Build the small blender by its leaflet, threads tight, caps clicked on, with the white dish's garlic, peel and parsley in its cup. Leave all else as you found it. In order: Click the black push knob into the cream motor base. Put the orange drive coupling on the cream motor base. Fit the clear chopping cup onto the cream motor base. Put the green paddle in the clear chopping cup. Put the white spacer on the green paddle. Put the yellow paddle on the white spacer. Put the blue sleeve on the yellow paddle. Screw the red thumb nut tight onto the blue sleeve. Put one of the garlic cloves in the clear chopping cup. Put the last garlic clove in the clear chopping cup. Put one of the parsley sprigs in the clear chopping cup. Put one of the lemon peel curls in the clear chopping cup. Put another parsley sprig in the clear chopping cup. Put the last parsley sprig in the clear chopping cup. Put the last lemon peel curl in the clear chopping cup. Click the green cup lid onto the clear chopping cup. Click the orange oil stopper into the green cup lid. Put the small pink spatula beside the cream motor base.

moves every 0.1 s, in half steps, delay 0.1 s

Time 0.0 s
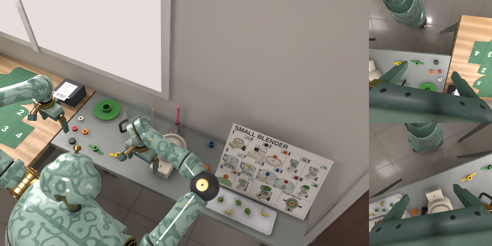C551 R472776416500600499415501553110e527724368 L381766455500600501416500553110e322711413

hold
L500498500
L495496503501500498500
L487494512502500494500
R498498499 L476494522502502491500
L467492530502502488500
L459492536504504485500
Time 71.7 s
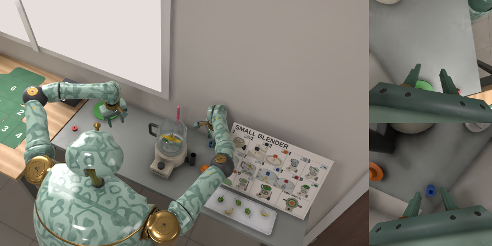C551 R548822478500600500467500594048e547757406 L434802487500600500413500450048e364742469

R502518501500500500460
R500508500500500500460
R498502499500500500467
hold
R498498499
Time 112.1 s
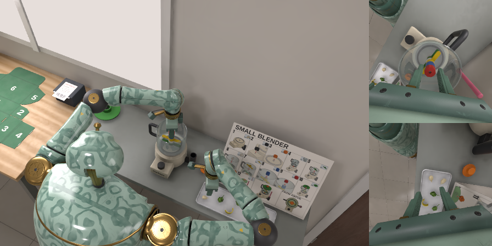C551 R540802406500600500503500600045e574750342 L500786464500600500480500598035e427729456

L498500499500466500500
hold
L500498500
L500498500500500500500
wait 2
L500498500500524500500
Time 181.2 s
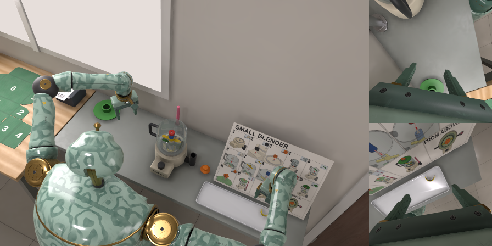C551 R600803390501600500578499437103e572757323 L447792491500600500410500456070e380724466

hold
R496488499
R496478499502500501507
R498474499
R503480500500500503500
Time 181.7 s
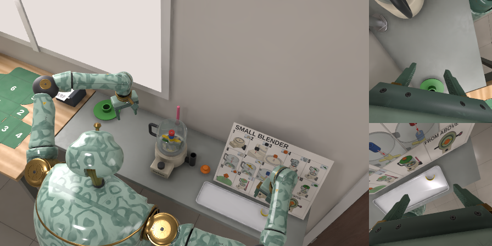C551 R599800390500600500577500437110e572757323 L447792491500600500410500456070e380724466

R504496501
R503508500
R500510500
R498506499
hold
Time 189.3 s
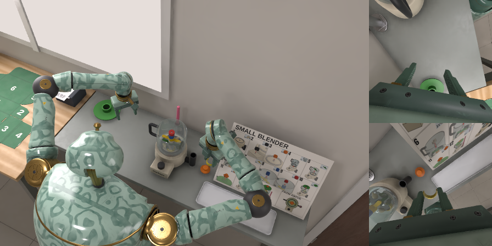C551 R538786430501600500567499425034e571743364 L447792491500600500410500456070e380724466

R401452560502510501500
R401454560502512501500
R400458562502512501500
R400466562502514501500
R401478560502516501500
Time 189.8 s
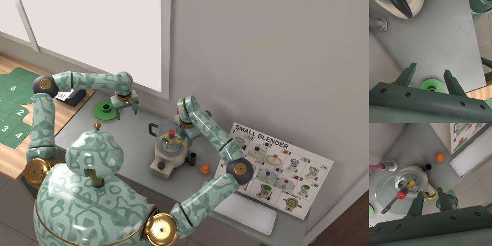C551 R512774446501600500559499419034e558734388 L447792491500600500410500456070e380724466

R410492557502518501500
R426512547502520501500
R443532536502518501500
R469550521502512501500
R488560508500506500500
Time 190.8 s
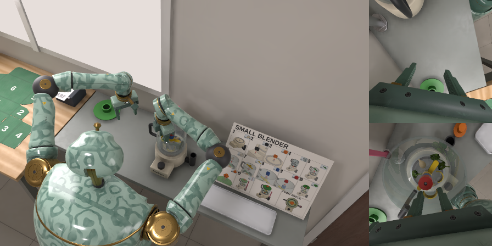C551 R491792458500600499544499410034e542744408 L447792491500600500410500456070e380724466

R501502498
hold
hold
R500498500500500500509
hold
hold
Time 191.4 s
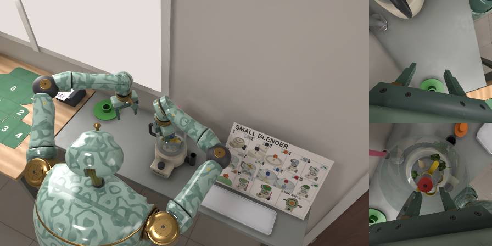C551 R492792459500600499544499410043e542744408 L447792491500600500410500456070e380724466

hold
R500496497 L497500500
R500482497 L491504508
R498466499 L480510520
R497446500 L466518537
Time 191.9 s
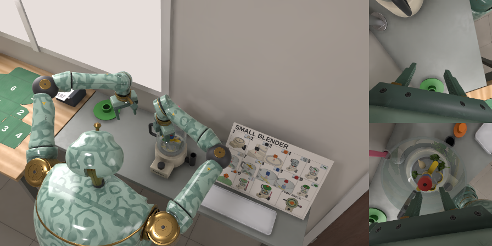C551 R492790458500600499544499410043e542744408 L446793492500600500410500457070e379724466

R501438498500492500500 L454526551
R507448495500472500500 L443534564
R516464490500450500500 L438538573501500498500e466552516
R528470482500434500500 L434542578e466558516
R540472474500424500500 L432544576
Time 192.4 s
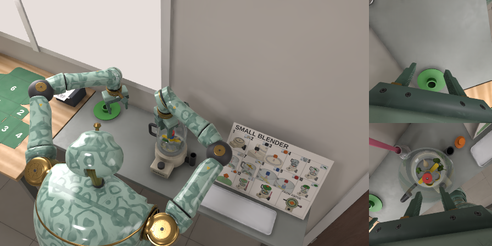C551 R494778457500600500564500424043e542735405 L432801508500600500410500456070e372732468

R548474468500420500500 L434544575
R555482463500420500500 L438546570
R558488463500420500500 L447544562
R561494460500420500500 L457540550
R563498459500422500500 L471536534501502498500
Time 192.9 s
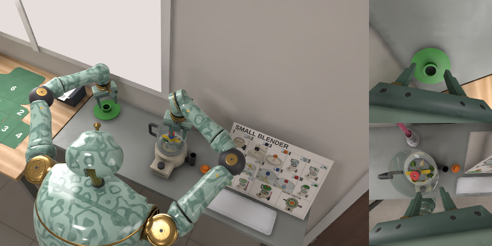C551 R509773448500600500600500491043e553729391 L415814526500600500410500456070e369746471

R565504458498422499500 L484532518
R565508458500422497500 L495524509
R563510457500420500500 L500516503
R563512457500420500500 L500508500
R563516457498420499500
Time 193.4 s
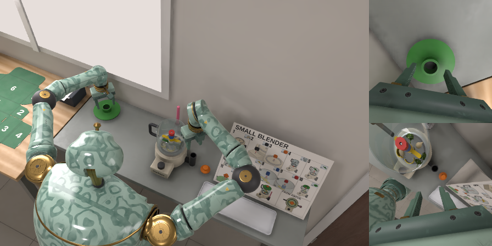C551 R526775438499600501581500558043e563730376 L412820529501600500410500457070e369750472

R561518460498422499500
R559518461498420499500
R557518464500420500500
R553516466500420500500
R544514469498426499500
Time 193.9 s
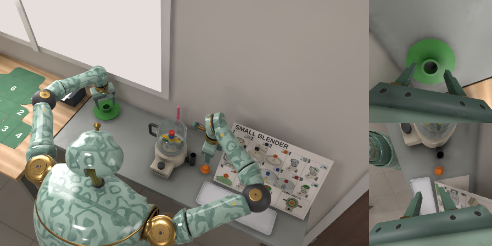C551 R541780428499600500524500597043e569733361 L412820529501600500410501457070e369750472

R536510476500432497500
R526508482500442497500
R518506489500456500500
R509502492500470500500
R504500495500480500500
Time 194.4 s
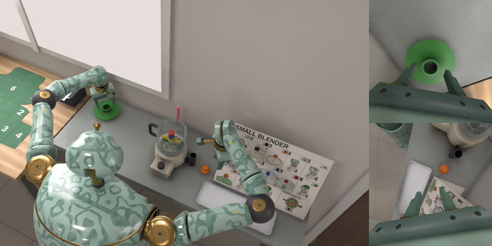C551 R548782424500600500477500597043e570735356 L412820529501600500410501457070e369750472

hold
R501498498
hold
hold
L500506497
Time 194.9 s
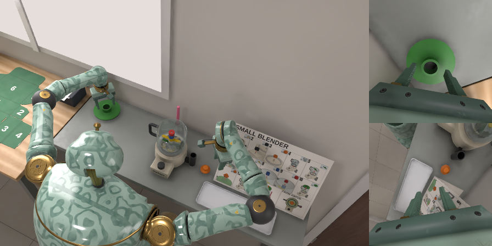C551 R548782424500600500473500596043e571735355 L412820529501600500410501457070e369750472

L500514497
L500522497500500503500
L501524498
L500520500
L500512500500500500460
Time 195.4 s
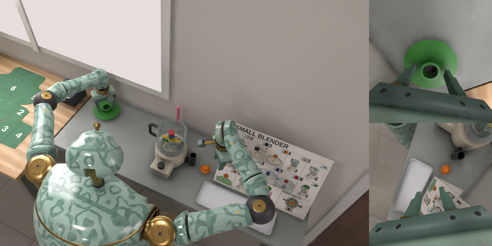C551 R548782424500600500473500596043e571735355 L413825529499600500410499457070e370753472

L498506499500500500460
L501500498500500500460
L501500498500500500490
L500498500501500498490
L498488499501500498490
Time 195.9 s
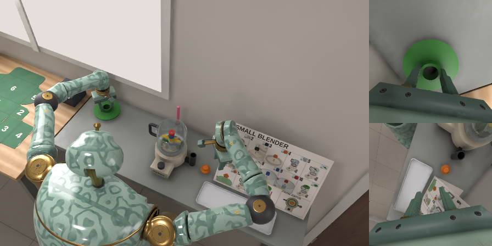C551 R548782424500600500473500596043e571735355 L413826529500600500410500457046e370753472

L503474497
L517458486
L536444476
L554428464499502502500e520450496
L566418456
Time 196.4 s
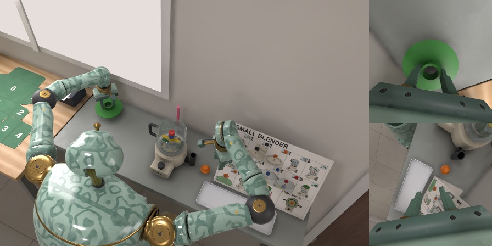C551 R548782424500600500474500596043e570735355 L418817526500600501410500457046e370749472

L574414450
L578414448
L579416447500502500500
L584420445
L585424443498502499500
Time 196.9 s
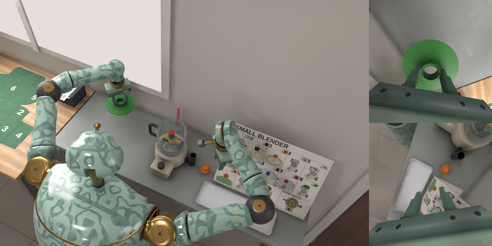C551 R548782424500600500473500596043e570735355 L438795513500600501409500458046e378735470

L585428441497502500500
L586432439500502500500
L590436437500502500500e567472480
L591442436500504500500e572480480
L594452433e576488478
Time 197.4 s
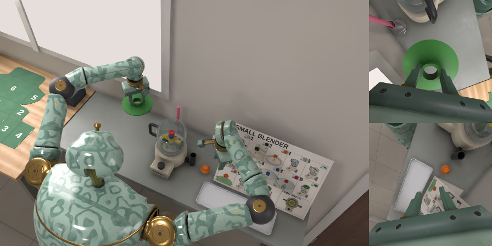C551 R548782424500600500473500596043e570735355 L461777498500600500408500460046e395724466

L596462430500504500500e581490472
L596474427500504500500e581502472
L589486429e577510474
L581498435500504500500
L567502446
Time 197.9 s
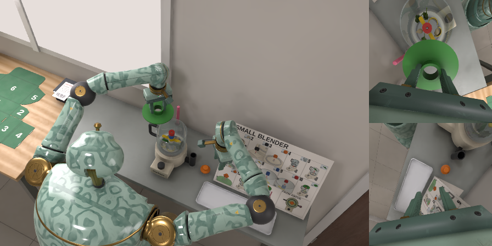C551 R548782424500600500474500596043e570735355 L488770479499600500407499463046e420724458

L552504457501504498500e547516482
L536502470e529518491
R497500500 L520502483
L509500492
hold
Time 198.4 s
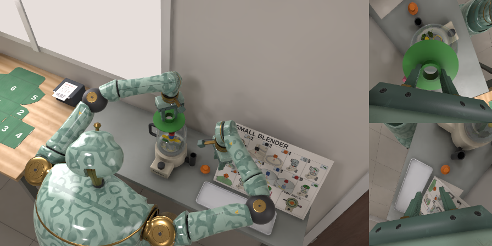C551 R548782424500600500473500596043e570735355 L497771473499600500406500465046e427727455

hold
L498498499
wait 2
L499500489503500500500
L500504479506500502500
L505508470512500505500
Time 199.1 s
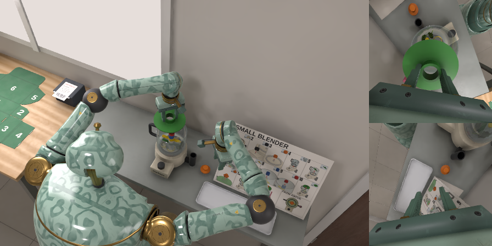C551 R548782424500600500473500596043e570735355 L497771472500600501406500465046e427726455

L510512467516500506500
L510514469516500506500
L507514477513500503500
L503510484507500501500
L501506490
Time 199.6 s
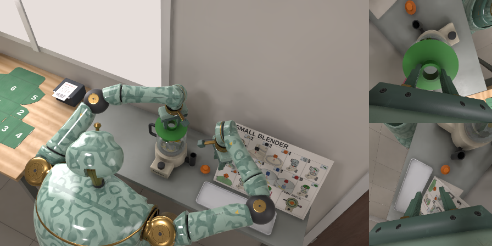C551 R548782424500600500474500596043e570735355 L499774465495599513406500465046e430724452

L502502491
L503502490497500500500
L502504491493500499500
L500506494488500495500
L498506496484500494500
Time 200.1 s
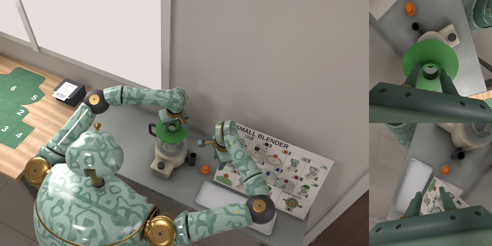C551 R548782424500600500473500596043e570735355 L500776463495599513406500465046e430724451

L500506497484500494500
L498506499485500496500
L498502499488500495500
L498500499
hold
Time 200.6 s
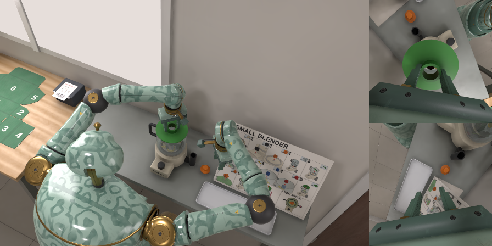C551 R548782424500600500473500596043e570735355 L500777464500600501406500465046e428728455

hold
L498504499
L498508499
L498512499
L498516499
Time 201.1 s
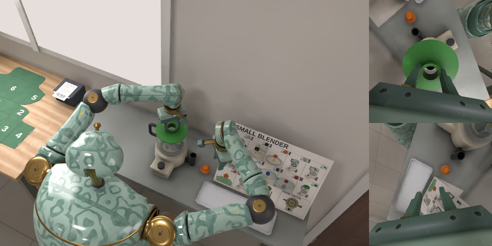C551 R548782424500600500474500596043e570735355 L500778464500600500406500465046e428728455

L498520499
L498522499
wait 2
L498514499
L498508499
L498504499
L498502499
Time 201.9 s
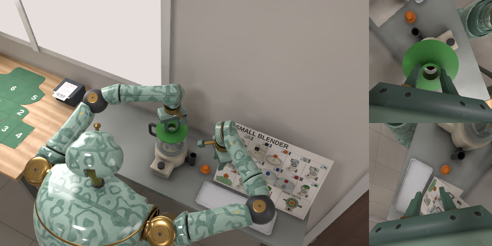C551 R548782424500600500473500596043e571735355 L500778464501600500406501465046e427728456

hold
hold
L498498499500500500500
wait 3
L498498499500500500515
hold
hold
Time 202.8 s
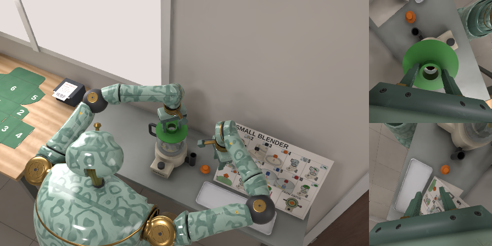C551 R548782424500600500473500596043e570735355 L500778464501600500406501465061e427728456

L500500500
R499502502 L500496500
R496512505 L498486499
R492524512 L497472500
R489540522 L490462505
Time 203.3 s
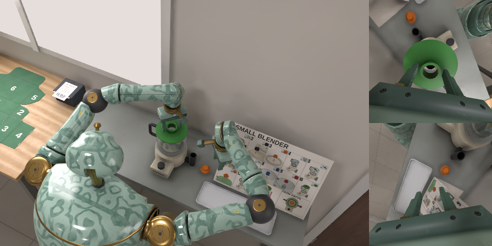C551 R548784425500600500474500596043e571735356 L500776464501600500406501465061e427728455

R486556532 L479462516499498502496
R481572541 L456474533
R478582544 L433490548500498500492
R477584546 L410502560500498500500
R478578542 L396510564500496500497
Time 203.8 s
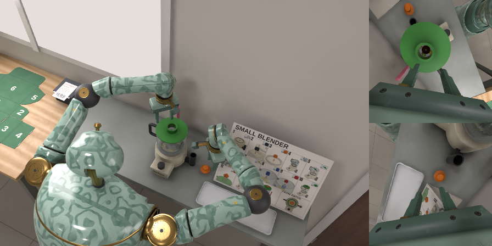C551 R543801434500600499474500596043e570740366 L489770472500600500407500464053e420724458

R481568534 L389516560500496500500
R487556528 L385522557500496500496
R492544519 L385526555
R494532510 L388530552499496502496
R497522503 L396530545
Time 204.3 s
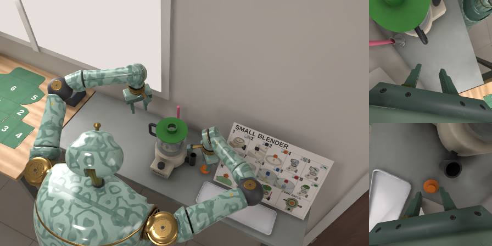C551 R540817442500600500474500596043e568748376 L460776487501600500408501461042e392727467

R500514500 L408526537502496501494
L426520529502496501500
R498502499 L444516523500496500500e453524502
L464510514
R500500500498500499500 L478506507499498502500
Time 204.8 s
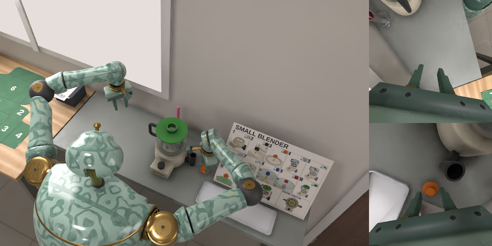C551 R539820442500600500474500596043e568750377 L440782495501600500409501458036e373733469

L490500502
hold
hold
R503510497
R505520497502500501500
R504524498
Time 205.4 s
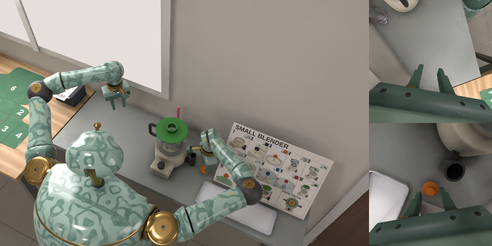C551 R539820442500600499474501596043e568750378 L438782496500600499410500457036e371734469

R501518498500500500460
R498510499501500498460
R498502499501500498460
R498500499500500500490
R500498500500500500490
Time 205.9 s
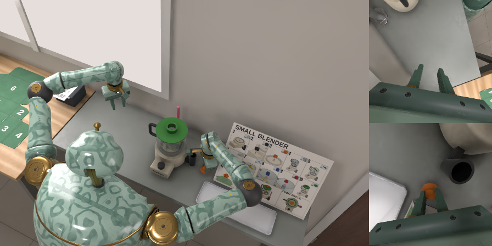C551 R540824442500600500474500596022e568752377 L438782496500600499410500457036e371734469

R500488500500500500490
R498472499
R496446499
R492422501
R484398507
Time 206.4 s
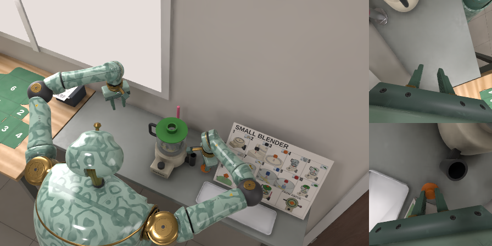C551 R540817442500600500474500596022e568747376 L438782496500600499410500457036e371734469

R472384511
R464378514
R455378519
R444384523
R436390529
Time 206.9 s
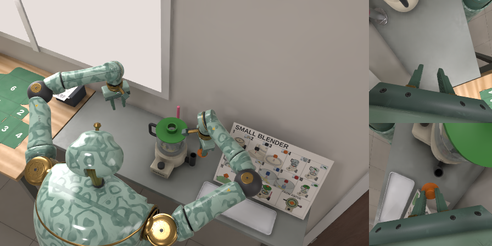C551 R533790445500600500474500596022e563735379 L438782496500600499410500457036e371734469

R425400536502498501500
R417412542
R414430545
R417446545500500500500
R427460540
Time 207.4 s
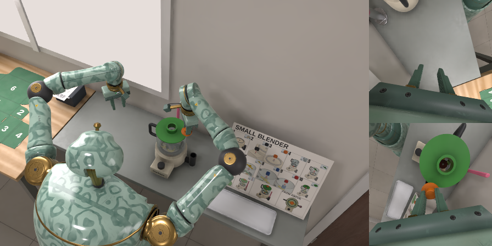C551 R511764456500600500473500596022e544719394 L438782496500600499410500457036e371734469

R442470532
R461480522
R476488513
R488494505
hold
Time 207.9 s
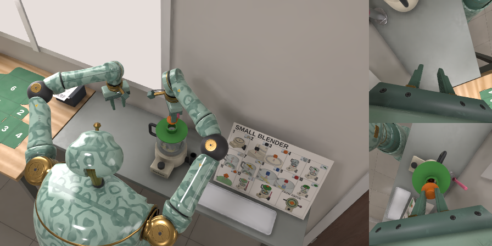C551 R499759462500600500473500596022e535717400 L438782496500600499410500457036e371734469

hold
hold
hold
R500508500
R503520500
R504534501499500502500
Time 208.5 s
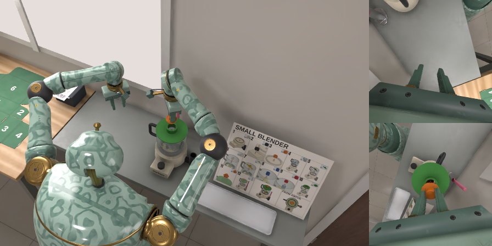C551 R499759462500600500473500596022e534717400 L438782496500600499410500457036e371734469

R504542501
R503538500
R500528500
R498518499
R498514499
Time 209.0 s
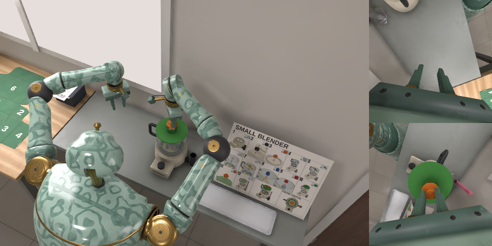C551 R500769463499600500473500596022e538723402 L438782496500600499410500457036e371734469

hold
hold
R500498497
hold
R500500497
R498508499
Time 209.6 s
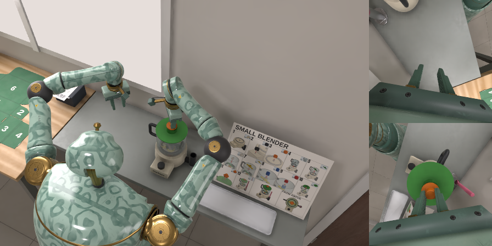C551 R500770463499600500473500596022e538723402 L438782496500600499410500457036e371734469

R500516500
R500518500
R500518500
R500520500 L500500500
R500524500
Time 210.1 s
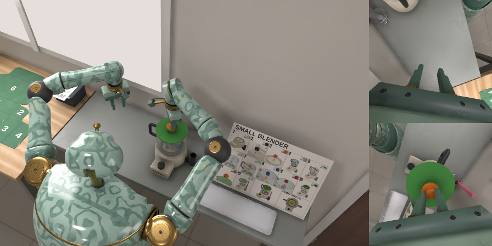C551 R500772463499600500473500596022e539724402 L438782495500600499410500457036e371734469

hold
hold
R500516500
R500510500
R498506499
hold
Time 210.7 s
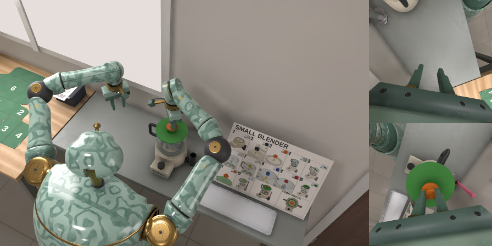C551 R500772463500600500473500596022e539724402 L438782495500600499410500457036e371734469

R500504500
hold
hold
R500500500
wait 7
R500500500500500500514
hold
hold
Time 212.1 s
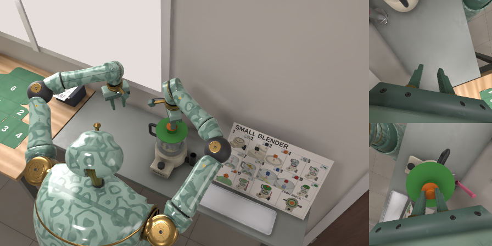C551 R500772463500600500473500596036e539724402 L438782496500600499410500457036e371734469

R500492497
R500482497
R505468494
R515460489500500500505
R538460477
